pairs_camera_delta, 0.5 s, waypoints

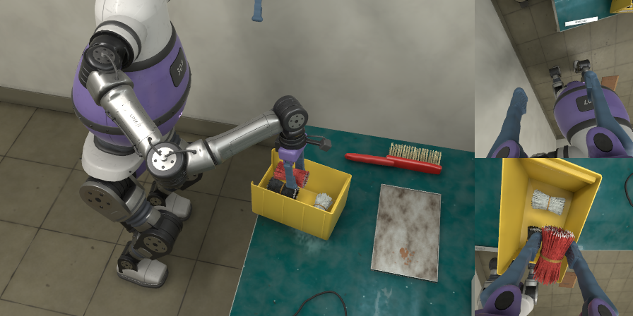R 154 48 1678, 12 74 66, -44 63 -63, 42. L 70 -436 1825, 1 68 73, -24 71 -66, 100. Camera 1423, -1 -68 -73

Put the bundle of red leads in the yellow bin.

R: position x=+9 y=+71 z=+71 rotation rx=+0.3 ry=+0.2 rz=-0.2 grip=-14 | L: position x=+0 y=+0 z=+0
